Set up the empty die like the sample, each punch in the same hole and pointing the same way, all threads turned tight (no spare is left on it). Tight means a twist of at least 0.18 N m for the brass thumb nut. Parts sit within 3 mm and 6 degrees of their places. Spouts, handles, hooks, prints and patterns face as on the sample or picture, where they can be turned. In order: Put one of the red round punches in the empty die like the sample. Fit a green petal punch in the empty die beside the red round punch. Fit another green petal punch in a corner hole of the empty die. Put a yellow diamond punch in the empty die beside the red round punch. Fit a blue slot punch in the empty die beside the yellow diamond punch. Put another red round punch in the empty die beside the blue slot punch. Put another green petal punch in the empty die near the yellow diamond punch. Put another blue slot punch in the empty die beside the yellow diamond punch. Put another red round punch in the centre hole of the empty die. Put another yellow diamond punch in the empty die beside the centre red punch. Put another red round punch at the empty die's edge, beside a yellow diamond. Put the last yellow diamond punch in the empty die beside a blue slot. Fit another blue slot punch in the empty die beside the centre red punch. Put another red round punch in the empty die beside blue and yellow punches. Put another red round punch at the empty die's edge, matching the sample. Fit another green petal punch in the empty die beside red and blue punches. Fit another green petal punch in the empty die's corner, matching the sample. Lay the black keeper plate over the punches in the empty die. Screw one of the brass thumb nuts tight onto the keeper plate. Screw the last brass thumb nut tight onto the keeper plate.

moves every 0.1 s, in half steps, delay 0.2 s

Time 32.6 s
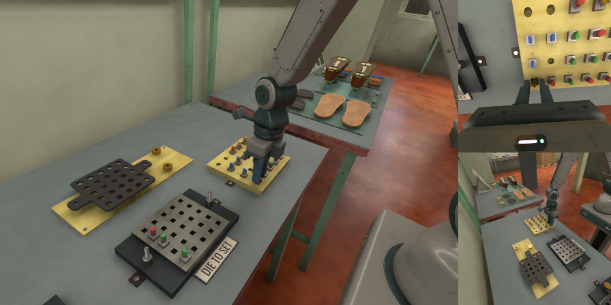C533 R530606381501600499555500584011e553469347

R500496500
R500486500
R499470499
R499450499
R487438488
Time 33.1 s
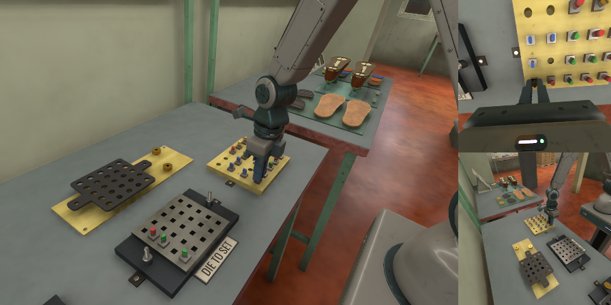C533 R530605381501600499555500584010e553468347

R465434470
R443448450
R425472436
R418490430500500500500
